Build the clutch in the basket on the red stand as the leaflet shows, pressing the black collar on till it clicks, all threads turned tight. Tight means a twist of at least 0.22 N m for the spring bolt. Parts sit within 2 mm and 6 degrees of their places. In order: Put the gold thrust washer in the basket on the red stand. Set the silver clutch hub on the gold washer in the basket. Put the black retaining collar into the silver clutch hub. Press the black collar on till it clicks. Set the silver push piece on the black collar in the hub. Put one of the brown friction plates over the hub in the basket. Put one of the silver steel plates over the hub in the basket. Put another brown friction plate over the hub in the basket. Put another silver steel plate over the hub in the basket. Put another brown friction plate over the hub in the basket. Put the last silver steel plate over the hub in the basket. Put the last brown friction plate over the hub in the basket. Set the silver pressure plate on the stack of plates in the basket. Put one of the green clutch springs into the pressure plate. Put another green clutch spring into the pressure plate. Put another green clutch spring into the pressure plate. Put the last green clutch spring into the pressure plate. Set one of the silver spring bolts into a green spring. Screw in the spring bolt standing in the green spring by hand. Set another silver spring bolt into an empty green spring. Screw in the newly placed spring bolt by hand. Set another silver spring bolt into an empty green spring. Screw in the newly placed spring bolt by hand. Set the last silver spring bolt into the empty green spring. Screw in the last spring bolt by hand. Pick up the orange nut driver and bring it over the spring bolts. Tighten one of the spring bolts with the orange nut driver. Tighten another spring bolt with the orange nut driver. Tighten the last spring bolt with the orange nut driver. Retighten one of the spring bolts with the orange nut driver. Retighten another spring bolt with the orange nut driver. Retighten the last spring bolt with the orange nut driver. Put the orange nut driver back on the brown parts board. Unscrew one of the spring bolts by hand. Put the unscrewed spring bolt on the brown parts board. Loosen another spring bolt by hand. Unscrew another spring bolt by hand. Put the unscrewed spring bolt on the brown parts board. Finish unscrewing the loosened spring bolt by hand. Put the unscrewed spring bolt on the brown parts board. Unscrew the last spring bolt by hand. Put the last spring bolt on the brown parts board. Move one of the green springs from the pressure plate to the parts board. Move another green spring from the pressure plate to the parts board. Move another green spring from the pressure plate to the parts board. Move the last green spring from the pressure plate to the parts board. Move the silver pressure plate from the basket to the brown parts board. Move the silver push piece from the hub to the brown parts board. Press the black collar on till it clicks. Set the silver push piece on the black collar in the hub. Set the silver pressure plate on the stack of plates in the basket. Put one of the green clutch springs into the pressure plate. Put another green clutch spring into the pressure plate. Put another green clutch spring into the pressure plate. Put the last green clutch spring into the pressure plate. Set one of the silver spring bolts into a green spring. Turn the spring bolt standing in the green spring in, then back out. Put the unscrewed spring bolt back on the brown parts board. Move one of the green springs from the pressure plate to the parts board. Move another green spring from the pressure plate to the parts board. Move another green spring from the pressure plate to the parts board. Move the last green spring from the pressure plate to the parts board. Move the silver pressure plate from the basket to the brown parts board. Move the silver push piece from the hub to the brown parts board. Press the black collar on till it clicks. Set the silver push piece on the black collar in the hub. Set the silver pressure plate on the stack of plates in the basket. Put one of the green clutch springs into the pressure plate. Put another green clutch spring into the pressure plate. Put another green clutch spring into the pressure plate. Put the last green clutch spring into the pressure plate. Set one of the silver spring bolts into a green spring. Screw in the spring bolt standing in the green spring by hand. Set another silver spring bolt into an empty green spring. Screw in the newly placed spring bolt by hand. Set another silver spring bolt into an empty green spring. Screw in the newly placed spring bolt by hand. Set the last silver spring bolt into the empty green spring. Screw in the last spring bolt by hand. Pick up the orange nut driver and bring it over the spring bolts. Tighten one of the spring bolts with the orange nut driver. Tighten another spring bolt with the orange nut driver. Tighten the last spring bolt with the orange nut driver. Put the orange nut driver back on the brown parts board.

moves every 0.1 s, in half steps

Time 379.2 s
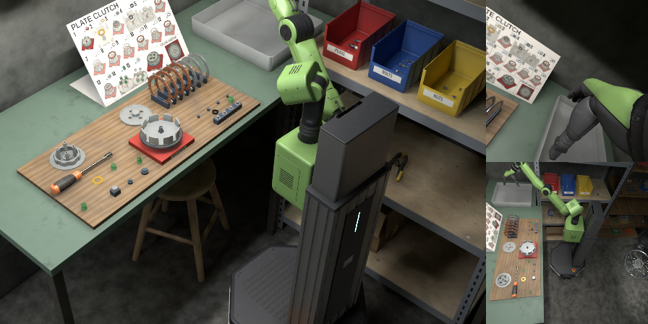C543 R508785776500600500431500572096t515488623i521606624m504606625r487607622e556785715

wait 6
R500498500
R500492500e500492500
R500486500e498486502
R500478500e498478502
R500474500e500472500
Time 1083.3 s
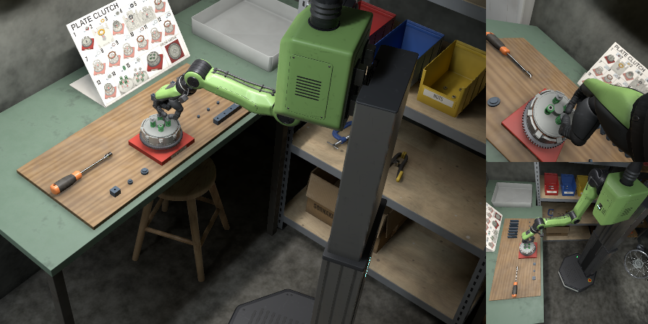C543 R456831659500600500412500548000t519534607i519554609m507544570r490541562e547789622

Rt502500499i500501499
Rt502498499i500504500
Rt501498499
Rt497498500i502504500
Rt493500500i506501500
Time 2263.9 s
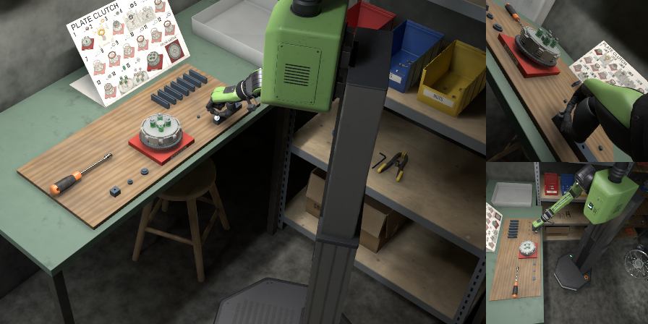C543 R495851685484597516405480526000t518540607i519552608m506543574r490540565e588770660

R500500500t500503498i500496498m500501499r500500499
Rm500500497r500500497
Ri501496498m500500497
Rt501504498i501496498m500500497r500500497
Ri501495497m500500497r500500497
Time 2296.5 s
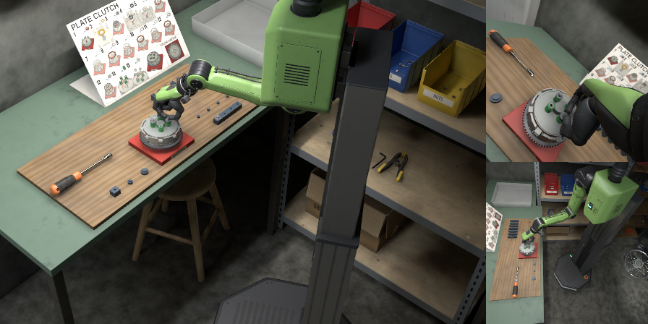C543 R457833659500600500410500544000t517535607i519556608m506544564r490542556e551789637

Rm500501499r500501500
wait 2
Rt500502499i500499499m500499502r500499501
Rt500498500i500504500m500499503r500499502
Rt500497500i500505500m500499503
Rt501497500m500500503r500499502
Rr500499502
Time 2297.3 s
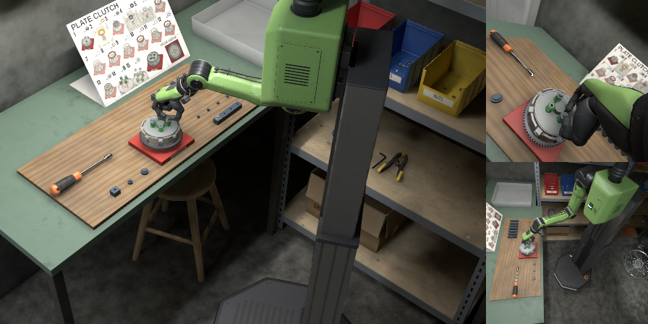C543 R457833659500600500410500544004t518533606i519560608m506543567r490542558e551789637

Ri499501500m500500502
Rt501501500i500499500r500500502
Rt500503499i500496499m500500501
Rt500506499i501493499m500500501
Rt500508498i501491498
Rt499506498i501493498m500500501
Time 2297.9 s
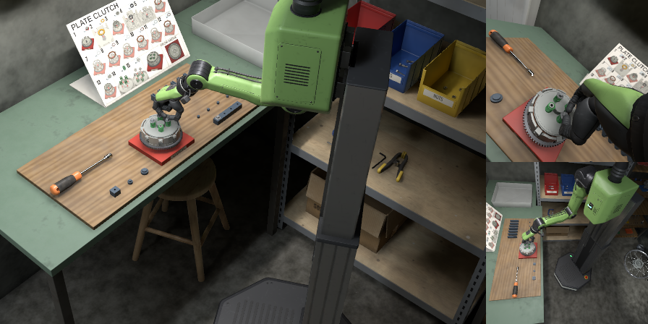C543 R457833659500600500410500544000t518535606i519556608m506543569r490542561e551789637

Rt499506498r500500501
Ri502493497
Rt498507497m500500501
Rt497507497i502493497
Rt497508497i502493497
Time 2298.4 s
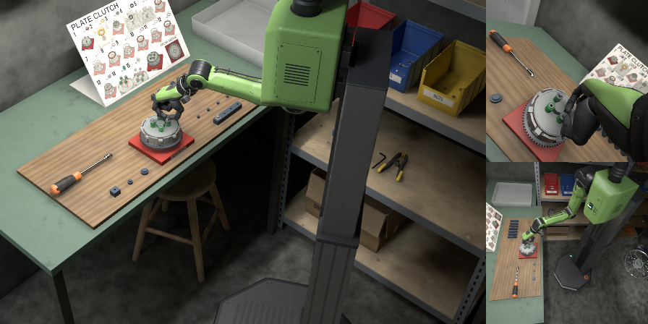C543 R457833659500600500410500544000t515535607i521556609m506543570r490542562e551789637

hold
Rt499509497i501492497
hold
Rt497501499i502499499
Rt496498499i504502499
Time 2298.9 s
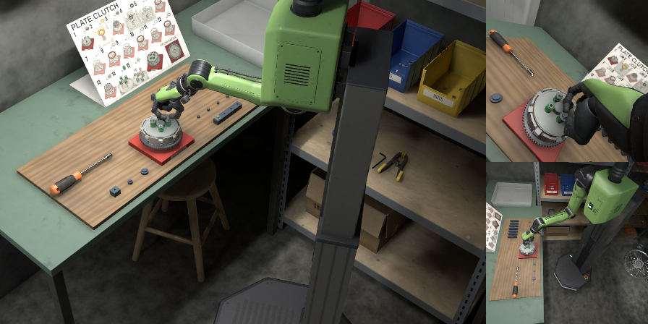C543 R457833659500600500410500544000t511538607i525554609m506543570r490542562e551789637

Rt496497499
Rt500497500i501504500
Rt505497500i496504500
Rt509497500i492504500
Rt509498500i492503500
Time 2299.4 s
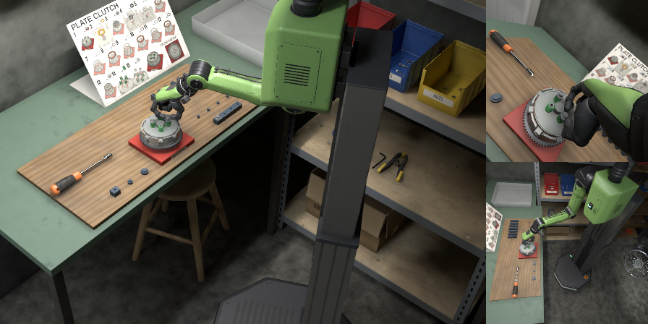C543 R457833659500600500410500544004t515533606i522560608m506543570r490542562e551789637

Rt505500499i495499499
Rt502504499i499494499
Rt501507498i501491498
Rt499507499i501491498
hold
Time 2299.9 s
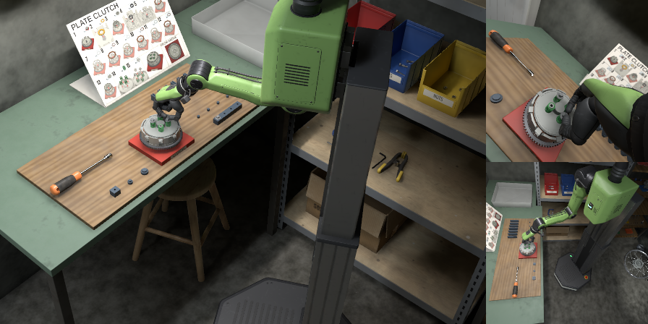C543 R457833659500600500410500544000t518535607i519556609m506543570r490542562e551789637

Rt498507498
Ri502494497
Rt498507496
Rt498508496i503493496
hold
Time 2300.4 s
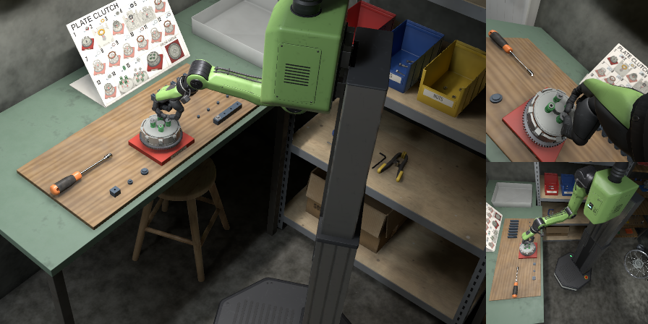C543 R457833659500600500410500544000t515535607i522556609m506543570r490542562e551789637

Rt498509497
Ri500492496
Rt496502499i502498499
Rt496499499i503500499
Rt496497500i503503500
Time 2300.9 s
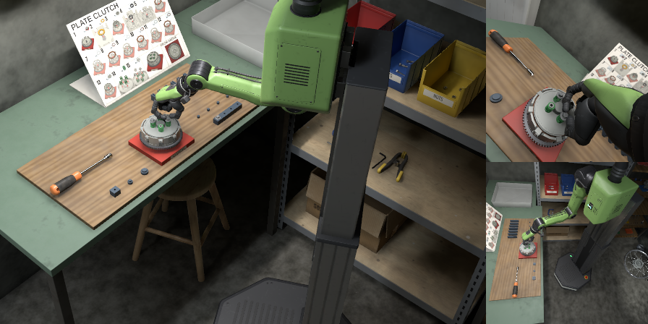C543 R457833659500600500410500544000t509537607i526554608m506543570r490542562e551789637

Rt498497500i501504500
Rt503497500i498504500
Rt508497500i494504500
Rt510497500i492503500
Rt507499500i494500500
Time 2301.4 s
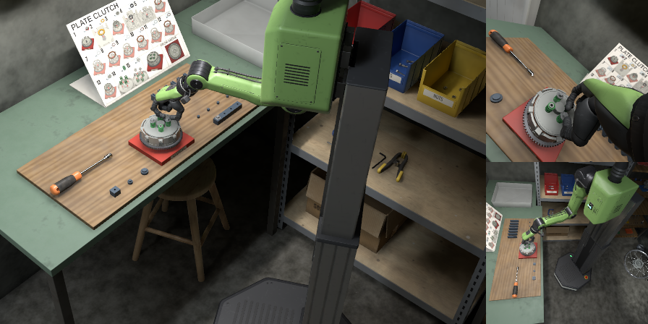C543 R457833659500600500410500544004t517532607i520560608m506543570r490542562e551789637

Rt503503499i497496499
Rt501506498i500492498
Rt500508498i501491498
Rt499506498
hold
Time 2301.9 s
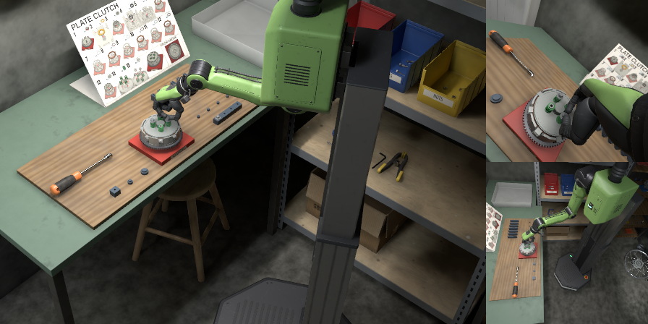C543 R457833659500600500410500544000t518535607i519556609m506543570r490542562e551789637

Rt498507497i502494497
hold
Rt497508497i502493497
Ri502493497
Rt498508497
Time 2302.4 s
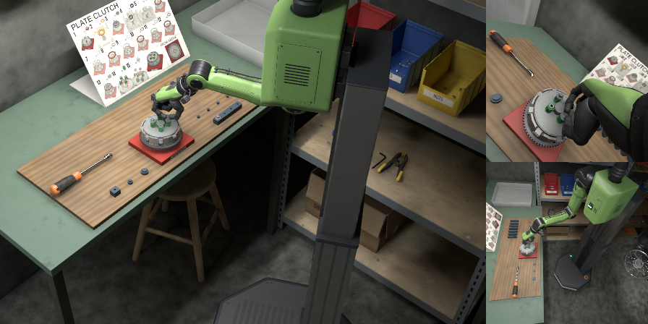C543 R457833659500600500410500544000t514536607i523555609m506543570r490542562e551789637

Rt499508497i500493497
hold
Rt496501499i502500499
Rt495498499i504502499
Ri504503499
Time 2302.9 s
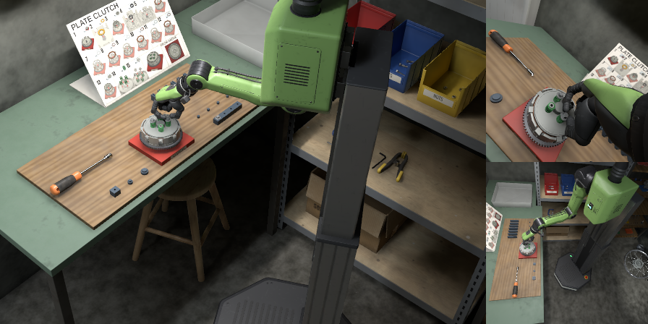C543 R457833659500600500410500544000t509536606i526555608m506543570r490542562e551789637

Rt501497500i501504500
Rt506497500i495504500
Rt509497500i491504500
Rt508499500i492502500
Rt505501500i496498500
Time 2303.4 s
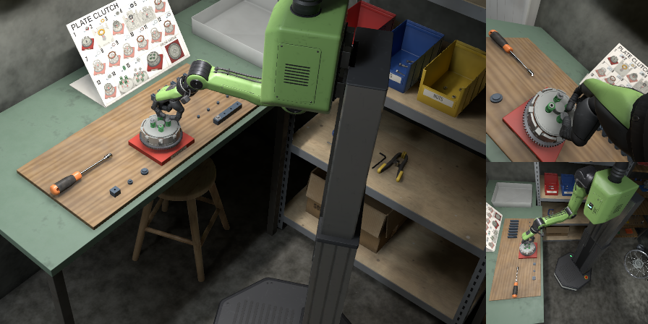C543 R457833659500600500410500544004t517533607i519560608m506543570r490542562e551789637

Rt502505499i500494499
Rt500507498i501491498
Rt499507498i501492498
hold
Rt499506497i502494497
Rt498507497
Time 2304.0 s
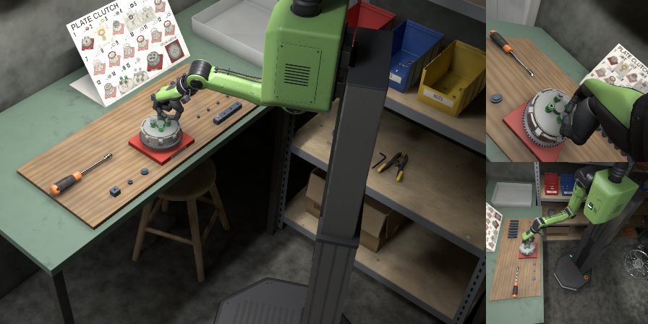C543 R457833659500600500410500544000t518535607i519556609m506543570r490542562e551789637

Ri502493497
Rt497507497i502493497
Rt498508497
Rt498508497i501492497
hold
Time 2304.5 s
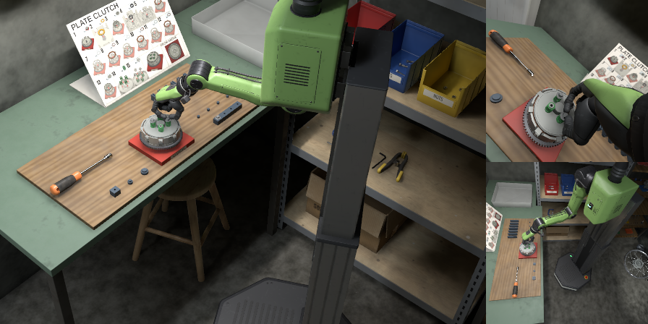C543 R457833659500600500410500544000t513537607i523555609m506543570r490542562e551789637

Rt497501499i502498499
Rt495499499i503501499
Rt495498499i503503499
Rt499497500i501504500
Rt504497500i497505500
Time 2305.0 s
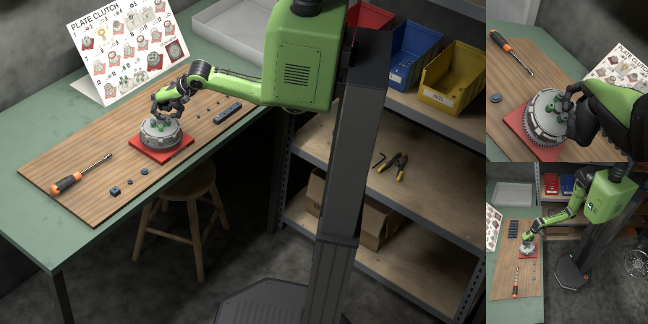C543 R457833659500600500410500544000t508535606i527556608m506543570r490542562e551789637

Rt509497500i493504500
Rt509498500i492503500
Rt506500500i494500500
Rt503503499i498495499
Rt501507498i501492498
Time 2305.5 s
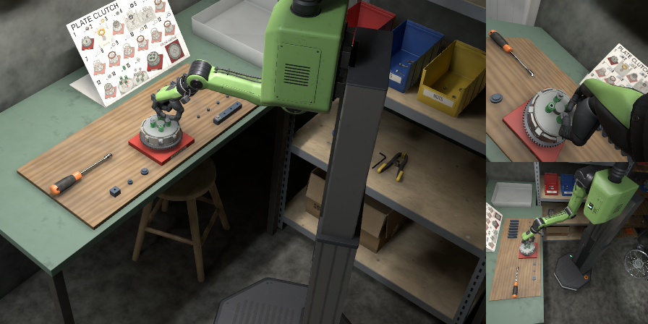C543 R457833659500600500410500544002t518534606i518559608m506543570r490542562e551789637

Rt500508498i501491498
Rt499506498i501493498
Rt498506498
Ri502493496
Rt498507497
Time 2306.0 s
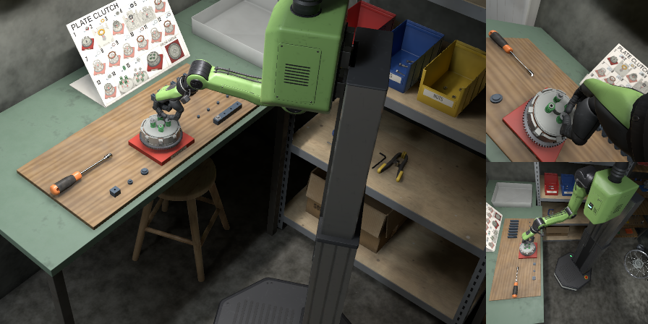C543 R457833659500600500410500544000t517535607i519556609m506543570r490542562e551789637

Rt498507497i503493497
Rt498508497
Rt498508497
Rt499508497i500493497
hold
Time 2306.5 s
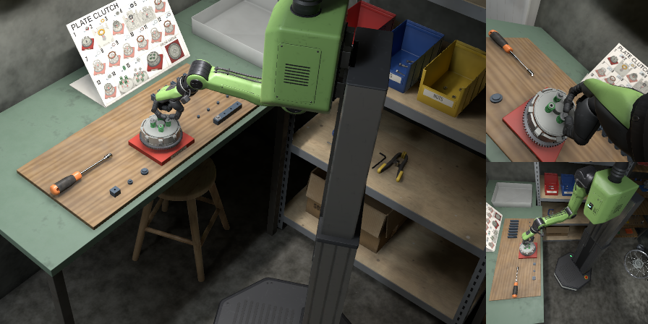C543 R457833659500600500410500544000t512537607i524554609m506543570r490542562e551789637

Rt496500499i503500499
Rt495498499i504503499
Rt497497499i503503499
Rt502497500i499504500
Rt507497500i494504500
